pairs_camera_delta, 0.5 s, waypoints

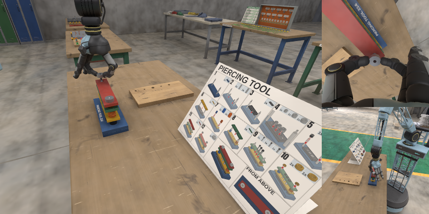R -269 -139 796, -4 84 54, -96 -18 21, 26, tips 0 -27 158, 30 103 174, 0 22 160, -30 97 176. Base. Camera 471, 1 -84 -54

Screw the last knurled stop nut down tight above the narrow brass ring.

position x=+0 y=+9 z=+6 rotation rx=+0.0 ry=+0.1 rz=-0.3 grip=-15 thumb thumb_x=+0 thumb_y=+4 thumb_z=-1 index index_x=+0 index_y=+5 index_z=-3 middle middle_x=+0 middle_y=-6 middle_z=-3 ring ring_x=+0 ring_y=+0 ring_z=+0 | base forward=+0 left=+0 turn_left=+0.0
